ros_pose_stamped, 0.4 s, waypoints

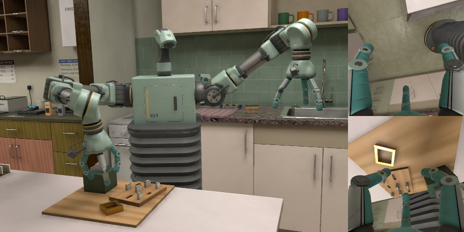R 559 -152 104, -18 11 -98, -92 -37 13, 75, tips 0 -45 147, 39 23 147, -39 23 146. L 396 494 290, 0 0 -100, 0 -100 0, 142, tips 0 82 147, 71 -41 147, -71 -41 147. Camera 1620 144 463, -98 -7 -16, -6 100 -3
right_pose: {position: {x: 0.5591, y: -0.1520, z: 0.1036}, orientation: {x: 0.821, y: -0.561, z: -0.105, w: 0.005}}
right_gripper: {position: 0.0749}
right_thumb: {thumb_x: 0.0000, thumb_y: -0.0455, thumb_z: 0.1467}
right_index: {index_x: 0.0394, index_y: 0.0228, index_z: 0.1466}
right_middle: {middle_x: -0.0393, middle_y: 0.0228, middle_z: 0.1464}
left_pose: {position: {x: 0.3958, y: 0.4942, z: 0.2897}, orientation: {x: 1.000, y: 0.000, z: -0.001, w: 0.001}}
left_gripper: {position: 0.1421}
left_thumb: {thumb_x: 0.0000, thumb_y: 0.0820, thumb_z: 0.1466}
left_index: {index_x: 0.0711, index_y: -0.0410, index_z: 0.1465}
left_middle: {middle_x: -0.0711, middle_y: -0.0410, middle_z: 0.1465}

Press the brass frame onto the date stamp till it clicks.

right_pose: {position: {x: 0.6177, y: -0.1260, z: 0.0604}, orientation: {x: 0.750, y: -0.661, z: 0.000, w: 0.000}}
right_thumb: {thumb_x: 0.0000, thumb_y: -0.0456, thumb_z: 0.1466}
right_index: {index_x: 0.0397, index_y: 0.0228, index_z: 0.1465}
right_middle: {middle_x: -0.0399, middle_y: 0.0225, middle_z: 0.1464}
left_pose: {position: {x: 0.3960, y: 0.4944, z: 0.2895}, orientation: {x: 1.000, y: 0.000, z: -0.001, w: 0.001}}
